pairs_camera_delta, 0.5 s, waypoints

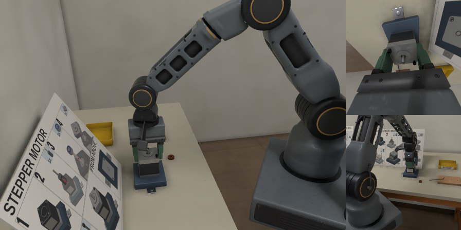R -71 109 806, 1 88 47, -99 9 -15, 57. Base. Camera 560, -1 -88 -47

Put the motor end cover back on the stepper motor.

position x=+0 y=+1 z=+0 rotation rx=-0.5 ry=+0.0 rz=+0.1 grip=+16 | base forward=+0 left=+0 turn_left=+0.0
